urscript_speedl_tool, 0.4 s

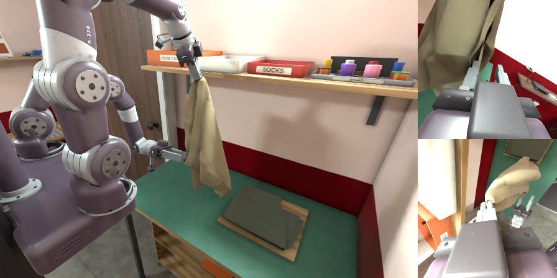R -43 100 737, 26 84 48, -9 51 -85, 3. L -109 414 694, 91 2 -41, -39 -29 -87, 40. Base. Camera 717, 0 43 90, 100 -1 0

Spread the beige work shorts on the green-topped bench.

speedl(in_tool([0.000, 0.000, 0.000, 0.00, 0.00, 0.00]), a=5) # right
rq_move(255) # right
speedl(in_tool([0.000, 0.000, 0.000, 0.00, 0.00, 0.00]), a=5) # left
rq_move(147) # left
set_base([0.000, 0.000, 0.000])
